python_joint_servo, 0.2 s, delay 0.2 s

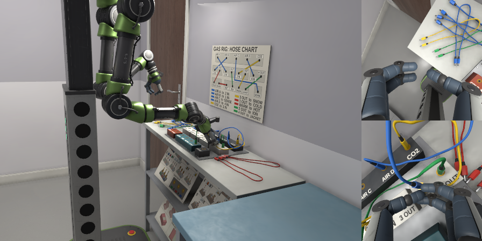R joints -2 -18 105 41 -38 93, 499 -187 892, 55 -15 -83, -51 -84 -19, 0, tips 0 -4 126, 12 7 130, -12 -5 127. L joints 25 -15 141 27 -109 101, 355 337 1060, 10 33 -94, 49 -84 -24, 17, tips 0 17 129, 12 -16 131, -12 -16 131. Torso joints 744. Base. Camera -230 -1314 1334, 41 88 -24, 91 -42 3
right.servo_j([-0.027, -0.312, 1.833, 0.711, -0.671, 1.617])
right.gripper.move(0.000)
right.move_thumb(0.000, -0.004, 0.126)
right.move_index(0.012, 0.007, 0.130)
right.move_middle(-0.012, -0.005, 0.127)
left.servo_j([0.436, -0.254, 2.462, 0.466, -1.911, 1.764])
left.gripper.move(0.017)
left.move_thumb(0.000, 0.017, 0.129)
left.move_index(0.012, -0.016, 0.131)
left.move_middle(-0.012, -0.016, 0.131)
torso.move(0.744)
base.move(0.000, 0.000, 0.000)

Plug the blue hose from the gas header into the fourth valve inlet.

right.servo_j([-0.053, -0.360, 1.858, 0.751, -0.583, 1.545])
right.gripper.move(0.017)
right.move_thumb(0.000, -0.017, 0.130)
right.move_index(0.012, 0.016, 0.131)
right.move_middle(-0.012, 0.022, 0.131)
left.move_thumb(0.000, 0.018, 0.130)
left.move_index(0.012, -0.017, 0.131)
